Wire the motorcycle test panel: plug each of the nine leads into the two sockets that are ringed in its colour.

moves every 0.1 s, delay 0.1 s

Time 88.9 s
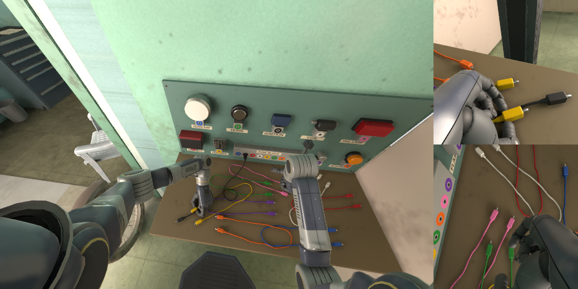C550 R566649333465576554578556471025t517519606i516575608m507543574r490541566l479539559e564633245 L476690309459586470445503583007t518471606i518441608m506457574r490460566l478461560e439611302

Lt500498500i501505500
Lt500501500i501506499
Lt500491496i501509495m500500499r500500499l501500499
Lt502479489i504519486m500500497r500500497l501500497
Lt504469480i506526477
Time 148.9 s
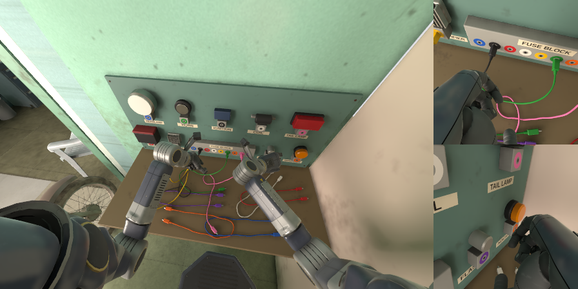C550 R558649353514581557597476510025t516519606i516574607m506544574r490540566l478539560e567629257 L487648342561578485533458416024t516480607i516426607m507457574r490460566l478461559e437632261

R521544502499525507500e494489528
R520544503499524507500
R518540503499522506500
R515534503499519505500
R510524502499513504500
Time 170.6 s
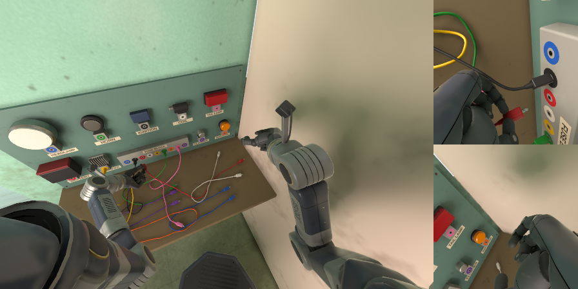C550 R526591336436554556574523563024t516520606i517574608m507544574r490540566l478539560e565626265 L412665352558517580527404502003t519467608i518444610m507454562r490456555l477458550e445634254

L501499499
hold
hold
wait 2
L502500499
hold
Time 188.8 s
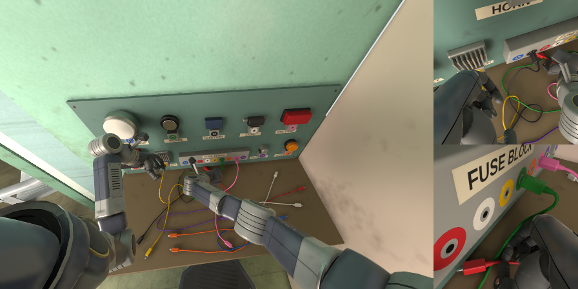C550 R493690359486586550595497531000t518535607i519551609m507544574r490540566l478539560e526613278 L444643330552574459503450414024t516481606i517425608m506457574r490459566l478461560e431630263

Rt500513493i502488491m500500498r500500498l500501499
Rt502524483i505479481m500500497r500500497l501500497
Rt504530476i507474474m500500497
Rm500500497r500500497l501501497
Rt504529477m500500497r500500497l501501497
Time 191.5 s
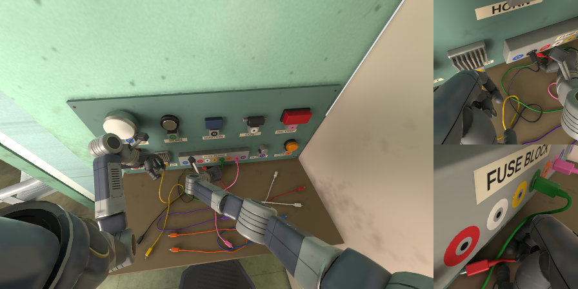C550 R492690361482586548592497539008t517530606i518563608m506543574r490540566l479539560e527613279 L444643330553574459503450414024t516481606i517425608m506457574r490459566l478461560e431630263

hold
Rt500502501i500496500
Rt501504501i501495500
Ri501495500
Rt500504500i501495500
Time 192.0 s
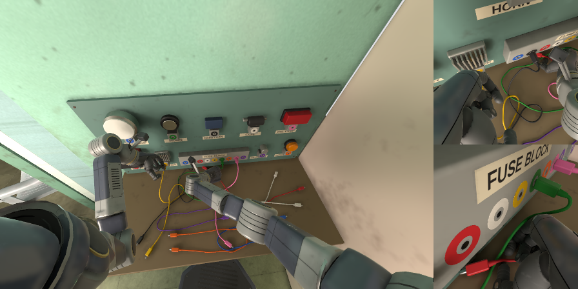C550 R492690361482586548592497540004t518533606i518560608m506543574r490540566l479539560e527613279 L444643330552574459503450414024t516481606i517425608m506457574r490459566l478461560e431630263

Ri500495500
Rt499502500i500495500
Rt499502500i500495499
Rt499503500i501495499
Rt499503500i501495499
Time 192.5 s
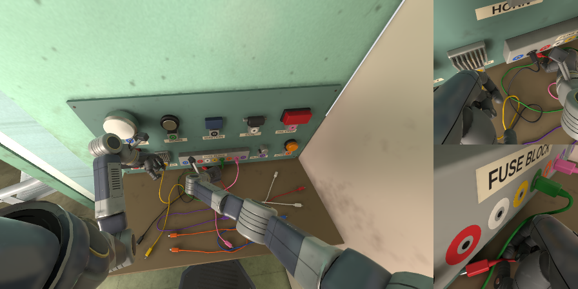C550 R492690361482586548592497540000t518536606i519553608m506543574r490540566l479539560e527613279 L444643330552574459503450414024t516481606i517425608m506457574r490459566l478461560e431630263

Rt499504500i501495498
Ri501495498
Rt500506497i501494496l500500499
Rt502517489i504483487m500500498r500500498l500500498
Rt504527479i506475476m500500497r500500497l501500497
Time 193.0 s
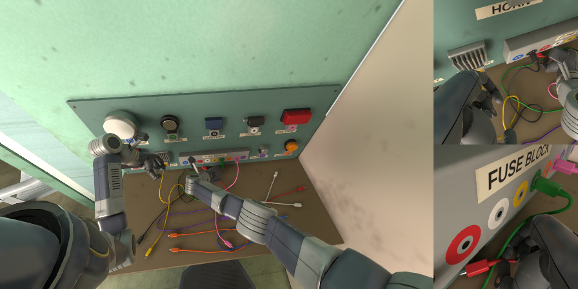C550 R492690361482586548592497540000t518537607i519552609m506543574r490540566l479539560e527613279 L444643330553574459503450414024t516481606i517425608m506457574r490459566l478461560e431630263

Rt504529477i507474474m500500497
Ri506476477m500500497r500500497l501501497
Rt503525482i505478481m500500497r500500497
Rt503522485i505480484m500500497l500500497
Rt502518488i504483487m500500497r500500497l500500498
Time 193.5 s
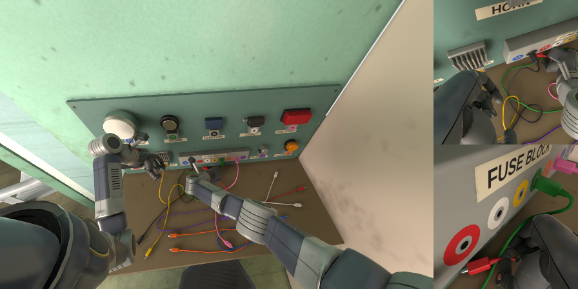C550 R492690361482586548592497540000t519541605i520549606m507543569r491540561l479540556e527613278 L444643330552574459503450414024t516481606i517425608m506457574r490459566l478461560e431630263

Rt501515491i503486490m500500497l500500498
Rt501514492i503487491m500500497r500501497l500501498
Rt501516490i503485489m500500497l500501498
Rt502519488i504483487r499501498l500501498
Rt503521485i505481484m500501498r499501498
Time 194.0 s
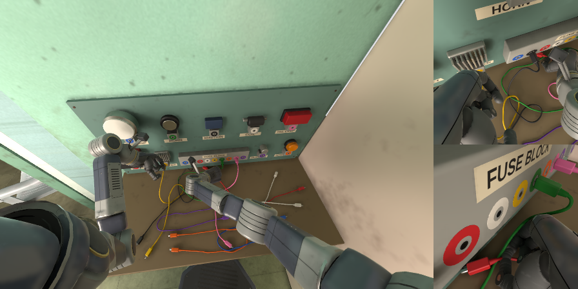C550 R492690361482586548592497540000t518540605i520549607m507544564r491541558l479540552e527613279 L444643330552574459503450414024t516481606i517425608m506457574r490459566l478461560e431630263

Rt503524483i505479481l500501499
Rt504526480i506477479m500501499r500501499
Rt505528477i507475476r500502499
R502500498
R503500495
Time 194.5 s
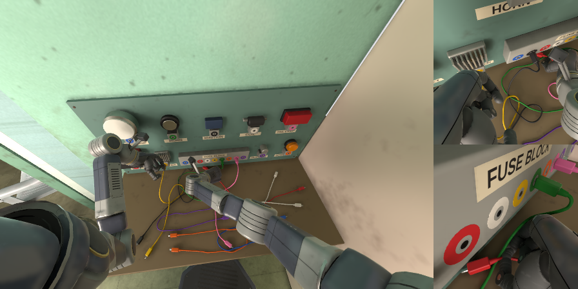C550 R492690361482586548592497540000t518541605i520549607m507545563r490543556l478541551e527613278 L444643330553574459503450414024t516481606i517425608m506457574r490459566l478461560e431630263

R504500491
R504500488
R505500486501501500500
R505500485e510507498
R504500485500501499500e509505497
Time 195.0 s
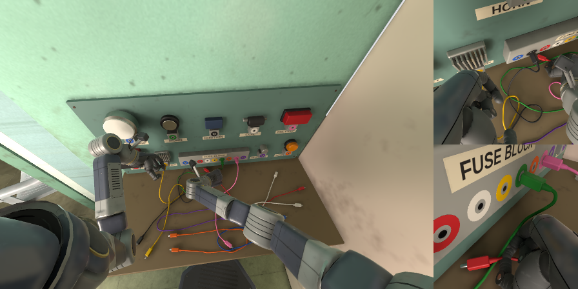C550 R493690356482586549592497539000t518541605i520549607m507545563r490543556l478541551e532617276 L444643330552574459503450414024t516481606i517425608m506457574r490459566l478461560e431630263

R504500485500501500500
R504500485500502500500
R504500485
R503500488500501500500
R503500491
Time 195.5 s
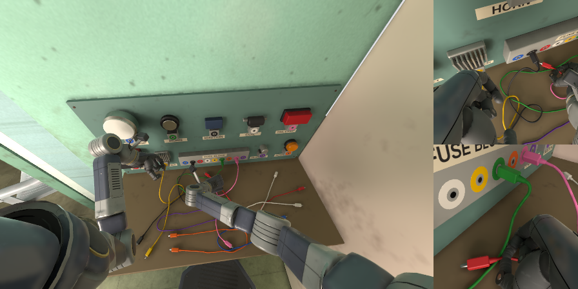C550 R495690349484586549593497537000t518541605i520549607m507545563r490543556l478541551e537621273 L444643330553574459503450414024t516481606i517425608m506457574r490459566l478461560e431630263

hold
hold
hold
R501498498t504524481i506478480m500500501r500500501
R501494497t501511493i502493492m500499505r500500503l500499501
R500490497500498500500t499492500i498514500m499499510r500498507l501498505
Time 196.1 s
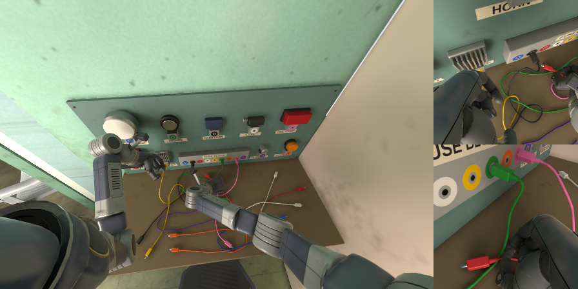C550 R495690347484586549593497537000t518541605i520549607m507545563r490543556l478541551e539622272 L444643330553574459503450414024t516481606i517425608m506457574r490459566l478461560e431630263

R499487497500496500500t498483501i497521501m499500507r500497508l501498508
R496486497501491500500t499479502i497523502m500500503r500498506
R493487496501486500500t499487502i497518501m500500502r500499503
R490490498500483500500t500496500i499511499m500500503r500500502
R489494500500482500500i499506500m500500503r500500502l500500501
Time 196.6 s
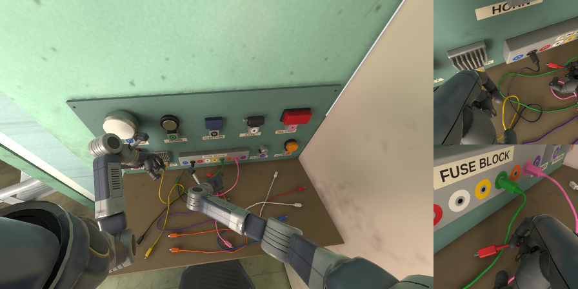C550 R492684345476586545586497551022t517522607i516575607m506544572r490540565l479539559e545625269 L444643330553574459503450414024t516481606i517425608m506457574r490459566l478461560e431630263

R491497501500485500500i500501500m500500502
R493498501500490501500i500499500
R496498500500495501500i500497500
R499499499i500496500
R501500499501499500500i501495500
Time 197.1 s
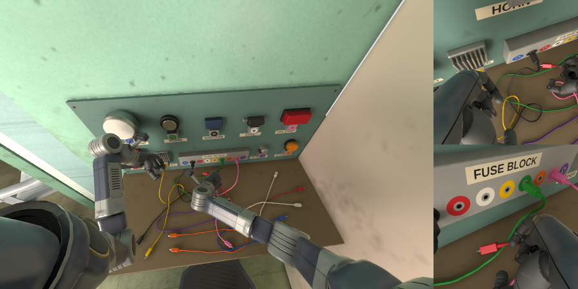C550 R488682346467586539574497567022t517523606i516576607m506544575r490540567l479539560e550627267 L444643330553574459503450414024t516481606i517425608m506457574r490459566l478461560e431630263

Ri501495500
R501499499500500500500
Ri500497500
hold
hold
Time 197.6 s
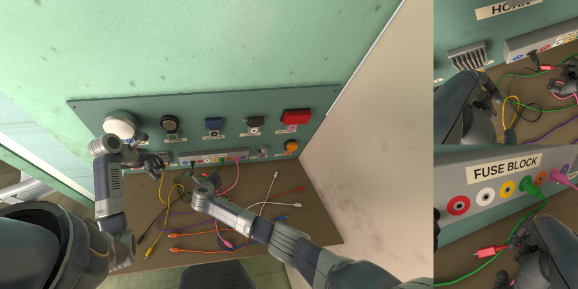C550 R488682346467586540574497568019t517523606i517570607m506544575r490540567l479539560e550627267 L444643330552574459503450414024t516481606i517425608m506457574r490459566l478461560e431630263

hold
R502499499500502500500t500503500i500495500
R503498499500504500500t500504500
R504497498500507500500i501495500
R505496496500508501500t501503500i501495500
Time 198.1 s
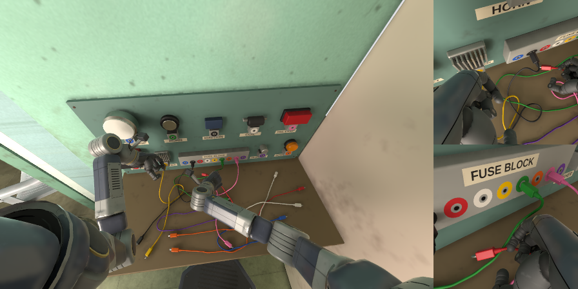C550 R488682346469586541576497564014t517526606i517566608m506544574r490540567l479539560e549626267 L444643330552574459503450414024t516481606i517425608m506457574r490459566l478461560e431630263

R506496493500509501500t501502500i501495500
R507496490500509500500t500502500i500495500
R508497488500508500500t500503500i500495500
R508497488500508500500t500504500i500495500
R508497488500509500500t500504500
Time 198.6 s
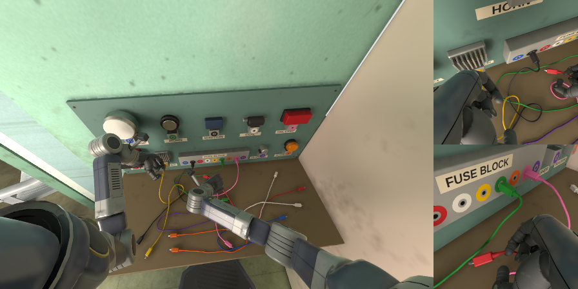C550 R492680342475586545586498551006t517530606i518559608m506544574r490540567l479539560e548627266 L444643330552574459503450414024t516481606i517425608m506457574r490459566l478461560e431630263

R508496488500509500500t500504500
R508497488500508500500t500504500
R508497488500508500500t500504500
R508497487500508500500t500501500
R507497487500508500500t500503498i501495498m500500499r500500498l500500499e499500501
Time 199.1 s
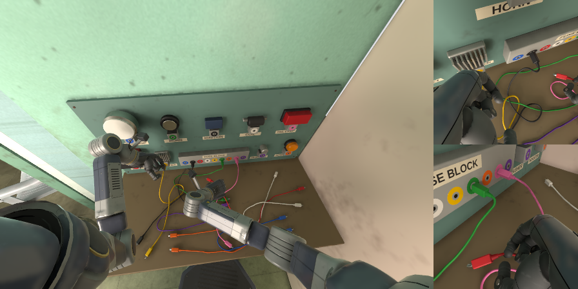C550 R496679336483586548593498537000t518536606i518557608m506544574r490540567l479539560e547628264 L444643330553574459503450414024t516481606i517425608m506457574r490459566l478461560e431630263

R506497490500507500500t500501500i500500499m500500499r500500499l500500499
R505498494500505500500t501503498i501496498r500500499
R503499496t500500501i500502501m500500501r500500501l500500501
Rl500500501
hold
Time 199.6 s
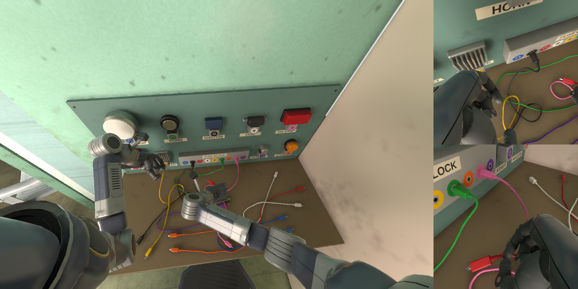C550 R499678333487586550596498528000t518538605i519555607m506543574r490540566l478539559e547628264 L444643330552574459503450414024t516481606i517425608m506457574r490459566l478461560e431630263

hold
hold
hold
hold
hold
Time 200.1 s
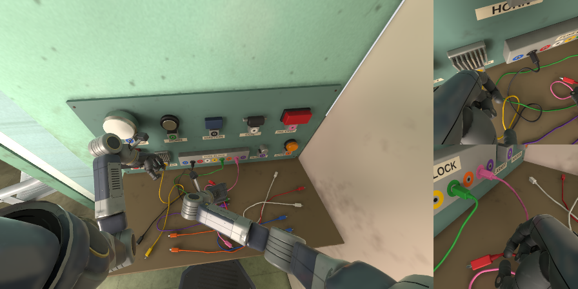C550 R499678333488586550596497528000t518537606i519556608m506544575r490540566l478539560e547628264 L444643330552574459503450414024t516481606i517425608m506457574r490459566l478461560e431630263

R507499496501501500500
R514498493501502500500
R522498489500503500500
R528498486500504500500
R530498484500504499500
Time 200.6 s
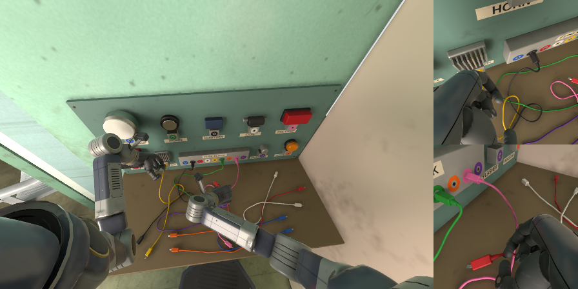C550 R506677329489586550597497525000t518537606i519556608m506544575r490540566l478539560e551630259 L444643330553574459503450414024t516481606i517425608m506457574r490459566l478461560e431630263

R530498485501504499500
R530499490501504500500
R531499495500504500500
R532500499500504500500
R533501502
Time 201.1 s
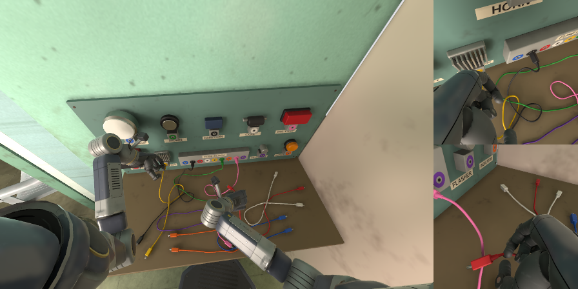C550 R522677325493586551598497518000t518537606i519556608m506544575r490540566l478539560e557634245 L444643330553574459503450414024t516481606i517425608m506457574r490459566l478461560e430630263

R533501503501503500500
R533501503501504500500
R532501504500503500500
R531502505500503500500
R525504509499502500500
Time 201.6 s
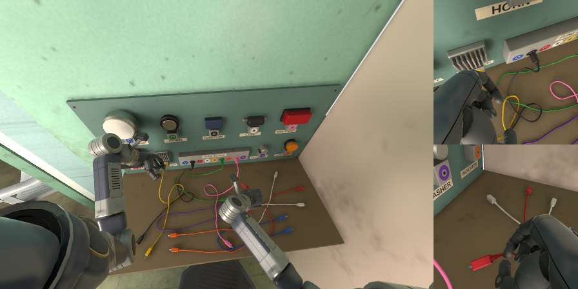C550 R540678327496586551599497513000t518537606i519556608m506544575r490540566l478539560e557634233 L444643330552574459503450414024t516481606i517425608m506457574r490459566l478461560e430630263

R517506514497501501500
R511508520496501502500
R508510522496501502500
R506510520497500502500
R505510516497500502500
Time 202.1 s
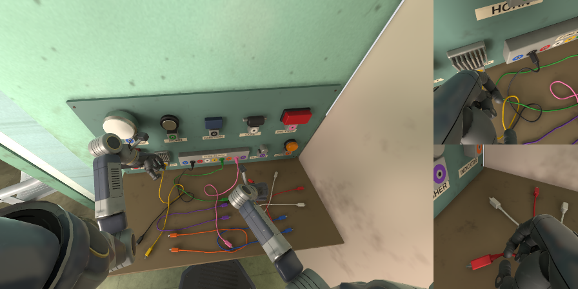C550 R547682337495588546599500511000t518537606i519556608m506544575r490540566l478539560e558634239 L444643330552574459503450414024t516481606i517425608m506457574r490459566l478461560e430630263

R504510510498500502500
R502510505
R501510501
R500509501
R500508501
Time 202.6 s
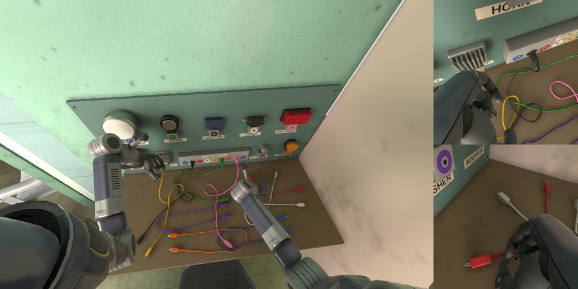C550 R548688341493589544599503511000t518537606i519556608m506544575r490540566l478539560e559633245 L444643330552574459503450414024t516481606i517425608m506457574r490459566l478461560e430630263

R500506500
hold
hold
R500501499t500495500i499505500
Rt499485500i497516500
R501501499t498482499i496521499
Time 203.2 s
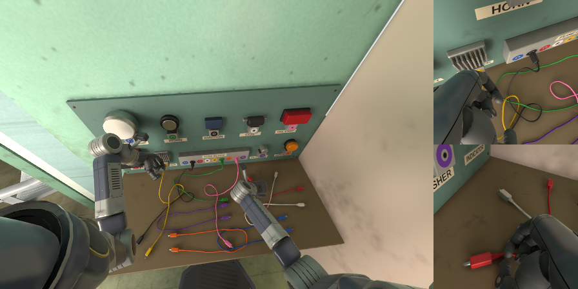C550 R548690342493589544599502511000t518537606i519556607m506544575r490540566l478539560e559633247 L444643330552574459503450414024t516481606i517425608m506457574r490459566l478461560e430630263

Rt498481500i496521499
Rt499487499i497515499
Rt501497500i498509500
Rt500509498i501492499m500500498r500500499l501500499
Rt502522494i504477494m500500497r500500497l501500497
